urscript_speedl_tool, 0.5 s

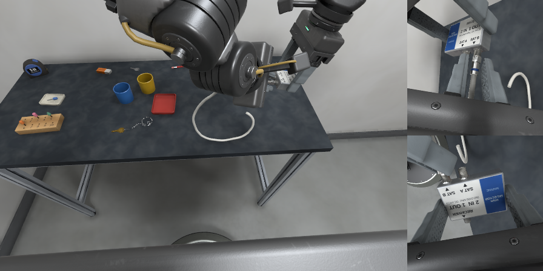R 201 299 381, -21 98 -2, -5 1 100, 74. L 147 292 350, 57 59 57, -11 74 -66, 18. Camera 1343, 0 82 57, 100 0 0

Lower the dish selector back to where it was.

speedl(in_tool([0.000, 0.000, 0.000, 0.00, 0.00, 0.00]), a=5) # right
rq_move(105) # right
speedl(in_tool([-0.007, 0.000, -0.003, -0.98, 0.00, -0.98]), a=5) # left
rq_move(212) # left
